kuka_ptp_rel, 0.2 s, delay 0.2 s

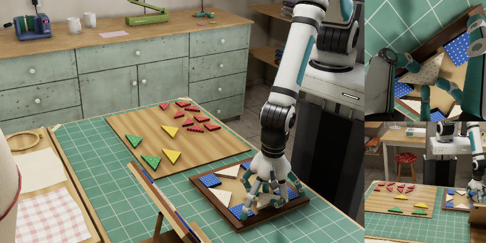R joints -14 41 107 0 32 119, 555 123 38, 0 0 -100, -25 -97 0, 38, tips 0 -27 132, 100 -32 139, 16 22 133, -15 21 133, -99 -32 140. Torso joints 767. Base. Camera 1314 585 727, -61 -64 -47, -73 69 1

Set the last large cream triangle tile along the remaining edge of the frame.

PTP_REL {A1 -0.03, A2 0.52, A3 -0.31, A4 0.00, A5 -0.21, A6 0.03}
GRIP(35.1)
SET_thumb({thumb_x 0.0, thumb_y -1.1, thumb_z 0.9})
SET_index({index_x 2.0, index_y -0.5, index_z -1.8})
SET_middle({middle_x 0.9, middle_y 0.3, middle_z 0.4})
SET_little({little_x -1.6, little_y -0.4, little_z -1.3})
